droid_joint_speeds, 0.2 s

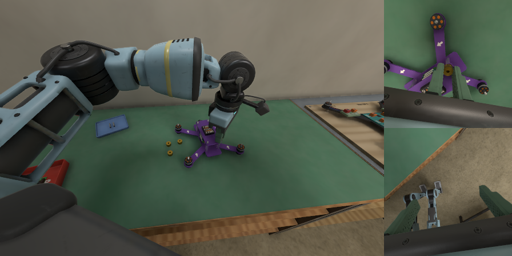R joints 26 121 29 123 127 -89 42, 366 -339 205, 0 0 -100, 0 -100 0, 110. L joints 135 16 -96 89 -77 88 149, 517 32 77, 0 0 -100, -97 24 0, 17. Torso joints 335. Base. Head 19 44. Camera 215 27 390, 68 24 -69, 33 -95 0

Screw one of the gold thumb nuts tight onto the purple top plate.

[0.00, 0.00, 0.00, 0.00, 0.00, 0.00, 0.00, 0.00, -0.12, 0.00, 0.16, -0.01, -0.11, 0.13, -2.15, 0.88, 0.000, 0.000, 0.000, 0.00, 0.00, 0.00]
